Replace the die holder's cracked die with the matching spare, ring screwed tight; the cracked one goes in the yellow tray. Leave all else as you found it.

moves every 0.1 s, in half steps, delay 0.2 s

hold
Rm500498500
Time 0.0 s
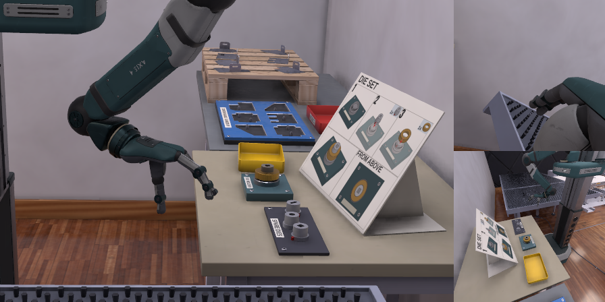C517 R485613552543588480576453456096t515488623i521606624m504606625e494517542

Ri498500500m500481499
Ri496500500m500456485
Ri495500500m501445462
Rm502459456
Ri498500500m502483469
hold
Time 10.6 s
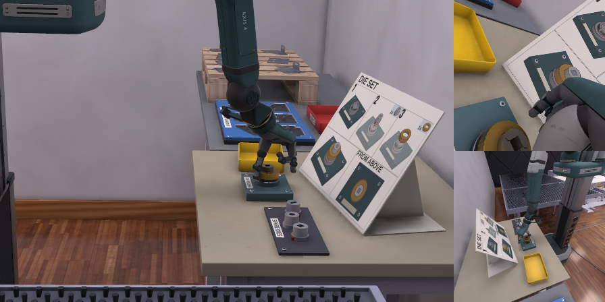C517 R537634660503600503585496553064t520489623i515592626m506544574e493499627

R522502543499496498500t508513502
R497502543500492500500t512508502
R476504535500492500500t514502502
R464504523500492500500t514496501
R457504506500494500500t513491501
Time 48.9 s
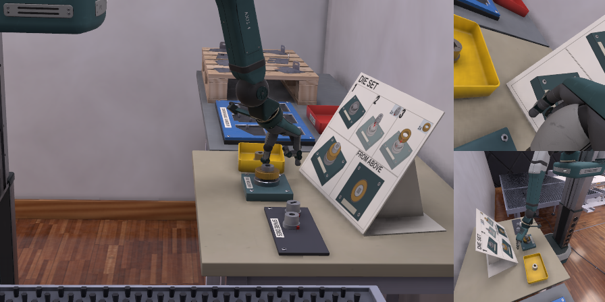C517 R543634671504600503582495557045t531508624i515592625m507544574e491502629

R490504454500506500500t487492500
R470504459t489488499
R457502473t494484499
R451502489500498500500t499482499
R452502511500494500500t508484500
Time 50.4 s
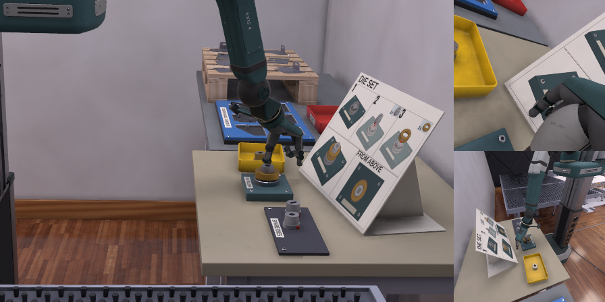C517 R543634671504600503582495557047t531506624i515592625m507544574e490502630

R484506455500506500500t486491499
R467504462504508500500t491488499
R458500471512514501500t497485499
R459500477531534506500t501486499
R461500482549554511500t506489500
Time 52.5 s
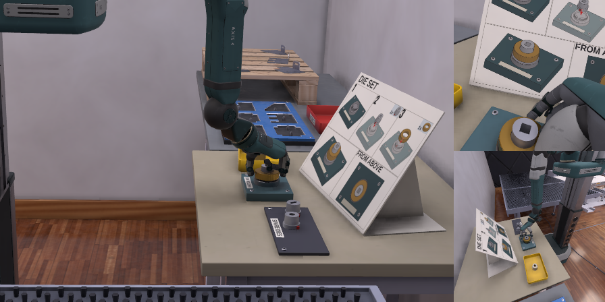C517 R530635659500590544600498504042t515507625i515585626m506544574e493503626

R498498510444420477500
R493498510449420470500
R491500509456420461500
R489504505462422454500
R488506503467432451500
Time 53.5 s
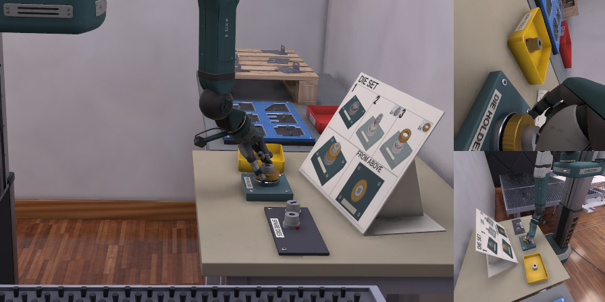C517 R529635660552584485529500596040t515509625i515583626m506544574e488501633

Rt500507499i501490499m500500499
Rt501519497i502480496m500500497
Rt502527495i503472493
R499500498i503474494m500500497
R499498498502504505500t502529494i503471493m500500497
R502498499506512513500m500500497
R504498498510522522500m500500497
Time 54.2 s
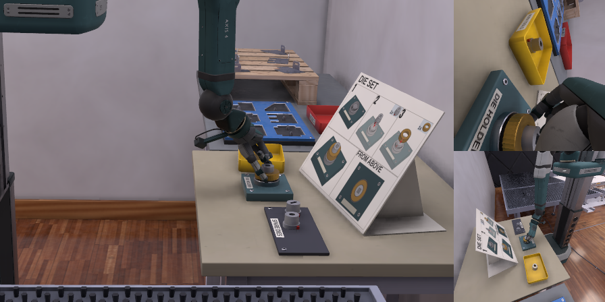C517 R529635660551584484529500596034t515512624i515578625m506544571e488501633

R506496499513532529500
R506496499514536531500t505527495i504472494m500500497
R507496497516540530500t506527495i503474494m500500497
R508496494519542527500t507525496i502476495m500500497
R507498492520542524500t508523497i502478496m500501498
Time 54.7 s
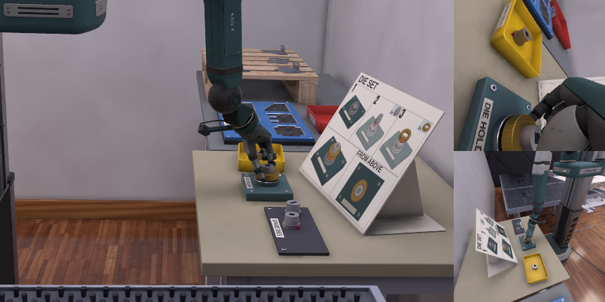C517 R529635660526595484552499585034t511512624i516578625m506544566e489497631

R507498492521542523500t509522497i502479496m500501498
R507500490522544521500t509521497i501480496
R507500490523544518500
R506500489525544517500t511521497i500479496
R505502487526544514500t512524496i500477495
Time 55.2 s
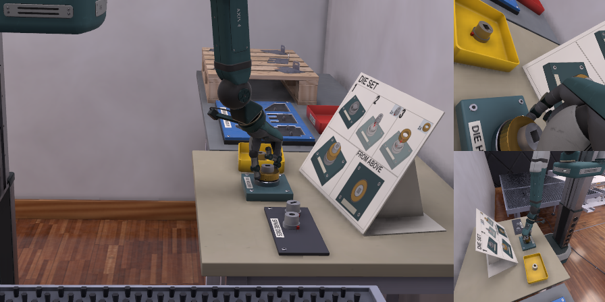C517 R529635660503600497579499562034t510512624i517578625m506545563e491496630

R505502487528544514500t513525496i500476494
R504502485529544511500t513525496i501475494
R503502481532542508500t508524496
R504504479534542507500i500476495
R502504475536540506500t502518497i499479495
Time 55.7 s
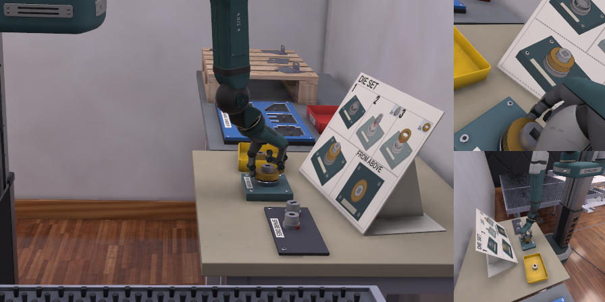C517 R529635661494596527597499524031t518515624i517577625m506545563e492499628

R501504473538538502500t503516498i499481496
R498506472539536500500t497513498i499483496
R496504471539532498500t496509499i499487498
R496504476531524497500t496507499i499489498
R495504480521516497500i499489498
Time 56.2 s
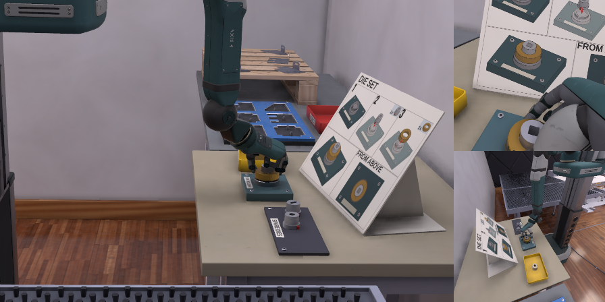C517 R530635661504583556600499493029t520517624i517576626m506545563e492506627

R496502482511508500500
Rt499511499i499487498
Rt500513498i499484497
Rt500514498i499483497
Rt500507499i499491498
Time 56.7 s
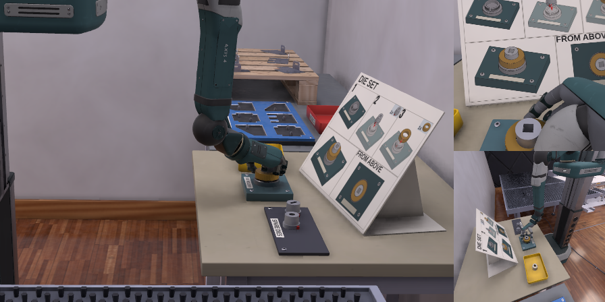C517 R530635661513572569598500482031t518515624i518577626m506545563e492512626

Rt500499500i500501500
Rt500497500i500502500
Rt499496500i500503500
Rt498493500i499506500m500499503
Rt497494500i498507500m500499507
Rt497496500i498505499m500498507
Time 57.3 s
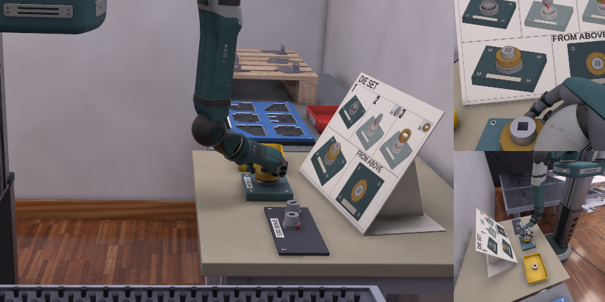C517 R529635659513572568598500481037t519512624i518581626m506545563e492512625

R500500500t498499500i498501499m500500506
R500492500t499488500i499512500m500500505
R502478499t500482498i500516499
R499464498499498498500t500484498i500515498
R494452496498496496500
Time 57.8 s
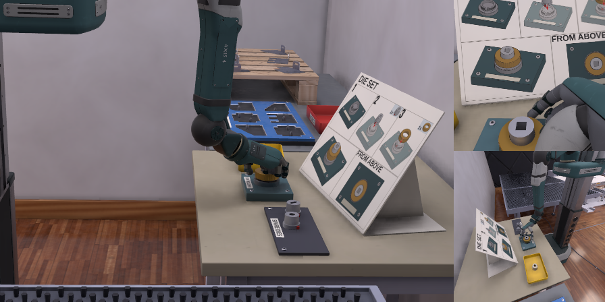C517 R529634659513572568598500481055t515500625i515596626m506543573e492509625

R481442487492490486500m500500501
R459436472482480471500
R441436463477474458500
R434438462474472452500
R438446464473476455500
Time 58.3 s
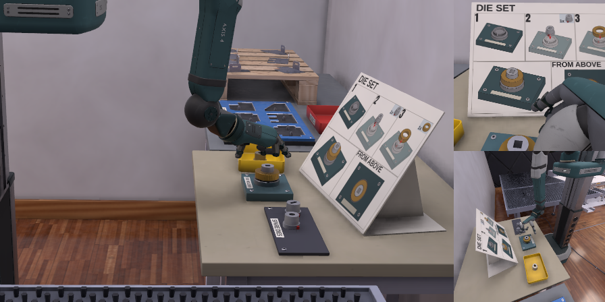C517 R523619654518576562598483492071t515487623i515604624m506543574e494498625

R447456471478482462500
R464472483486488473500
R484490494
R496500500
hold
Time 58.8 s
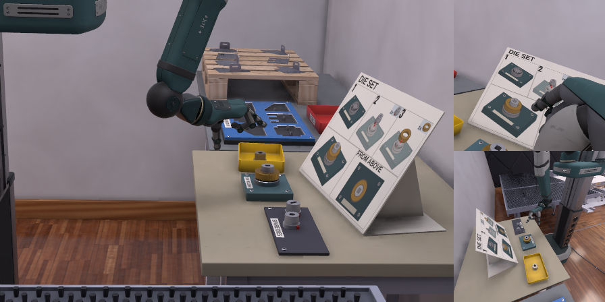C517 R511608646534579552587453514071t515488623i515604624m506543574e493497626

hold
hold
hold
hold
hold
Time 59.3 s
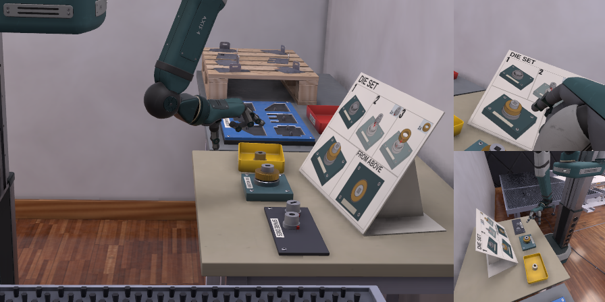C517 R511608646534578552587453514071t515488623i515604624m506543574e493497626

hold
hold
hold
hold
hold
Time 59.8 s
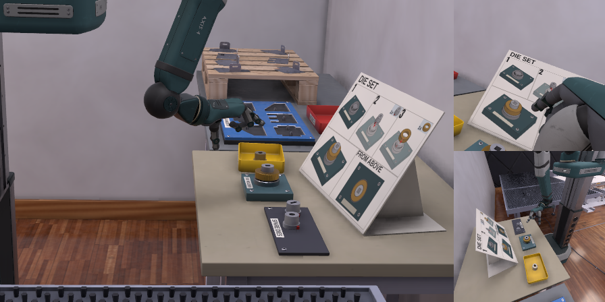C517 R511608646534578552587453514071t515488623i515604624m506543574e493497626

done
